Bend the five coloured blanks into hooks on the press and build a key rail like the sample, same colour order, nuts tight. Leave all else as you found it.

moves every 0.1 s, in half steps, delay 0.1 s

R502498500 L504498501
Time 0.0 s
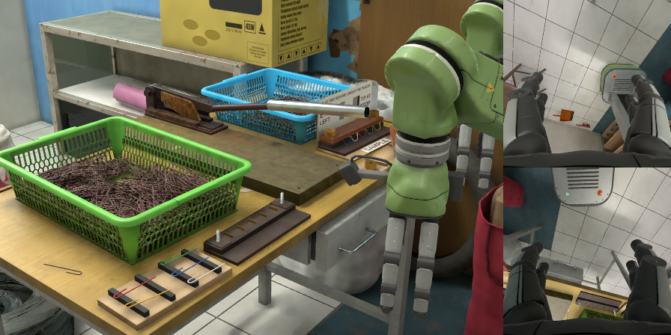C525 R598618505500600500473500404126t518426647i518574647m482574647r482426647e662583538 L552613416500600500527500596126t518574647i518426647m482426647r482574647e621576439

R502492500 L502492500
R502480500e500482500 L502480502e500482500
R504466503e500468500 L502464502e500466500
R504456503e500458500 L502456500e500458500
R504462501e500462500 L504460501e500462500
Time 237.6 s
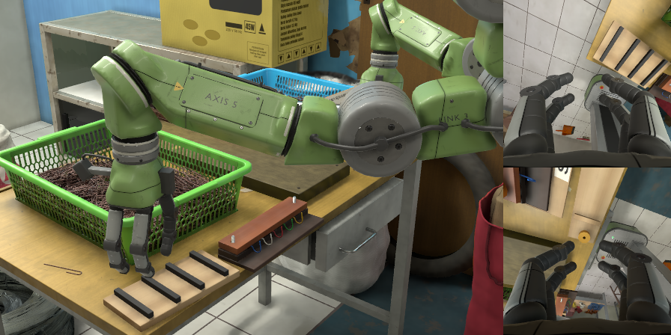C525 R572635590494599486594501467036t519474647i518526647m482526647r482474647e614578532 L467622438500600500527500596041t518529647i518471647m482472647r482528647e543572431

R502508499
R502520496499498498500e498498501
R501538494
R497556492
R492562486
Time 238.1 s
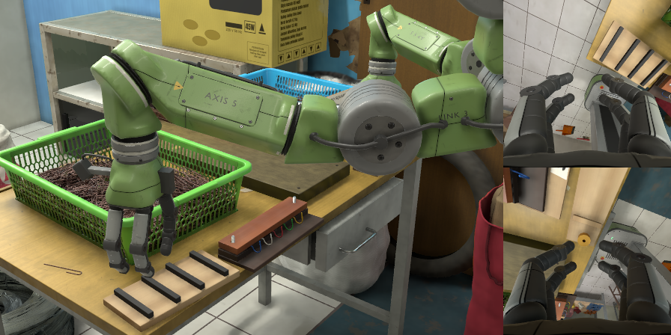C525 R572641589495599484595499468036t519474647i518526647m482526647r482474647e613578532 L467622438500600500527500596041t518529647i518471647m482472647r482528647e543572431

R484548477
R485534479
R492526486
R499518496
R502508499
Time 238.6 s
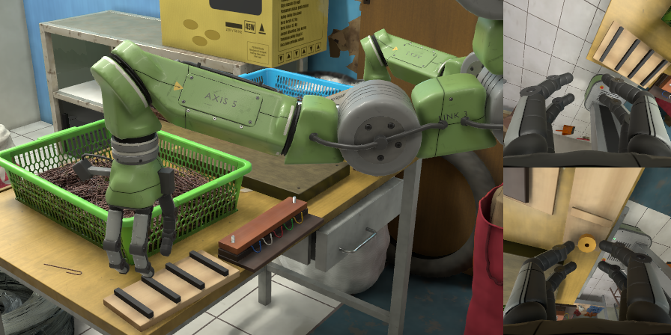C525 R569652585495599485595499468036t519474647i518526647m482526647r482474647e613584530 L467622438500600500527500596041t518529647i518471647m482472647r482528647e543572431

hold
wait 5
Rt500506500i500494500m500494500r500505500
Rt500512500i500489500m500489500r500511500
Rt500512500i500488500m500488500r500512500
Rt500501499i500498499m500498499r500502499
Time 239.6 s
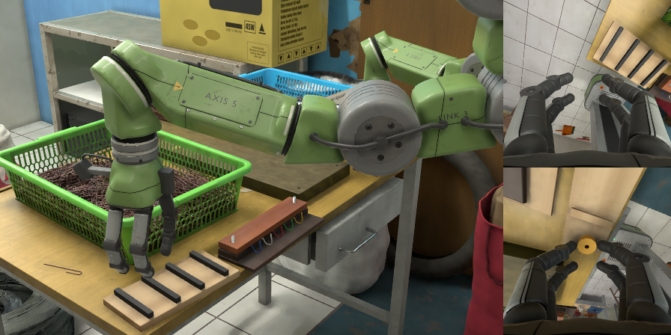C525 R569652585495599485595500468026t519480647i518522647m482521647r482478647e613584530 L467622438500600500527500596041t518529647i518471647m482472647r482528647e543572431

R500500497t500505497i500490496m500495497r500505497
Rt500510494i500482492m500489494r500511494
Rt500514494i500480492m500485493r500514494
Rt500515494i500479492m500487495r500512495
Rm500493498r500507498
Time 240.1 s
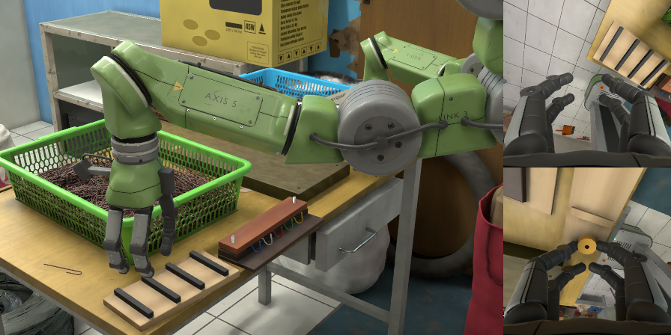C525 R569652585495599485595500468022t519481646i518520646m482507642r482493642e613584530 L467622438500600500527500596041t518529647i518471647m482472647r482528647e543572431

Rr500506498
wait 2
R504484502
R507466507
R514446517
R521428522
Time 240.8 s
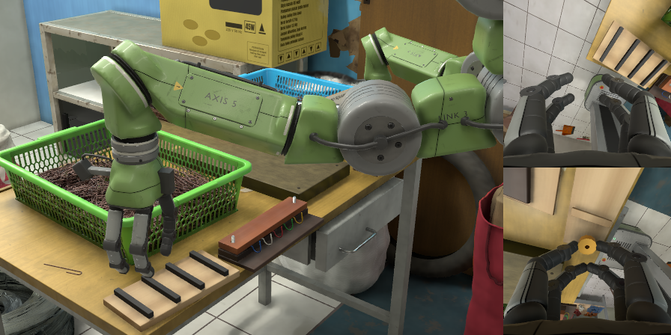C525 R569649586495599485595500468022t519481646i518519646m482506642r482493642e614583530 L467622438500600500527500596041t518529647i518471647m482472647r482528647e543572431

R515402518
R506382508
R487376509
R465378517499498498500
R440392525499496498500
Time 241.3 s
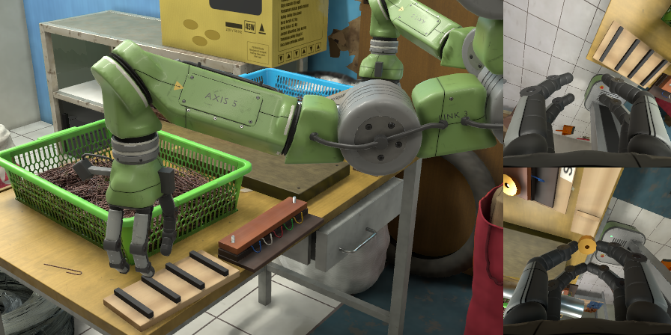C525 R571624590495599485595500467022t519481646i518519646m482506642r482493642e613572533 L467622438500600500527500596041t518529647i518471647m482472647r482528647e543572431

R418412523500496500500
R407442490500494500500
R404468447
R410488414500496500500
R417498399501496502500
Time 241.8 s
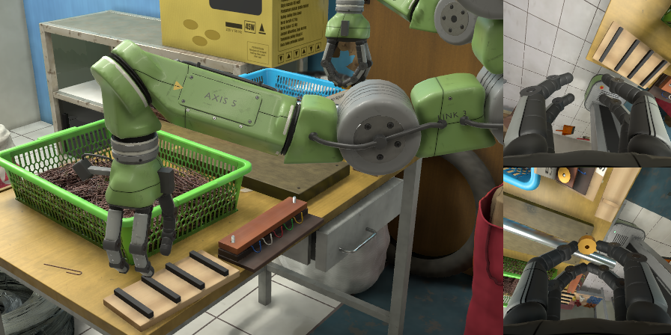C525 R550605590496599485596499471022t519481646i518519646m482506642r482493642e601560541 L467622438500600500527500596041t518529647i518471647m482472647r482528647e543572431

R425508394500494503500
R433514391
R439518389498496501500
R442522387498496501500e486518459
R442522387498496501500e482514461 Le498496501
